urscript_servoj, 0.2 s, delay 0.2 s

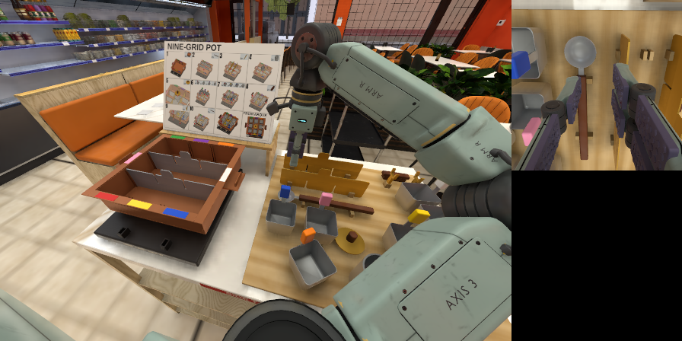R joints 47 111 -62 103 -61 111 -31, 633 69 1064, -1 1 -100, 99 12 -1, 30. Torso joints 603. Base. Camera 235 31 1341, 71 27 -65, 36 -93 0
servoj([0.8282, 1.9386, -1.0756, 1.7927, -1.0606, 1.9302, -0.5353])
rq_move(191)
set_torso([0.603])
set_base([0.000, 0.000, 0.0000])

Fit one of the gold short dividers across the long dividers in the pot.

servoj([0.9601, 1.9405, -1.1545, 1.6969, -1.1298, 1.9043, -0.7989])
set_torso([0.604])
set_base([0.000, 0.000, -0.0001])
